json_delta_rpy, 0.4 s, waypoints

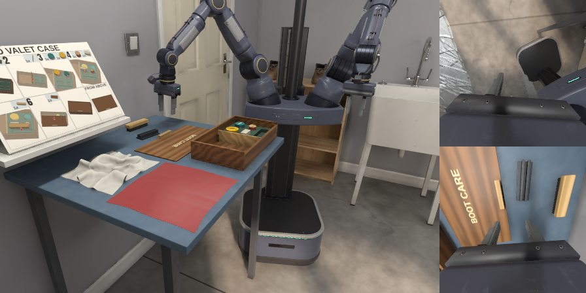R 300 -572 107, -4 -7 -100, -40 -91 8, 56. L 299 216 132, 0 0 -100, -52 -86 0, 39. Base. Camera 1495 -207 451, -92 -10 -39, -11 99 1

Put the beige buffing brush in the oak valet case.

{"right": {"position": {"x": -32.1, "y": -140.9, "z": -5.4}, "rotation": {"roll": -1.8, "pitch": 0.9, "yaw": -1.0}}, "base": {"forward": 0.0, "left": -0.1, "turn_left": 0.0}}
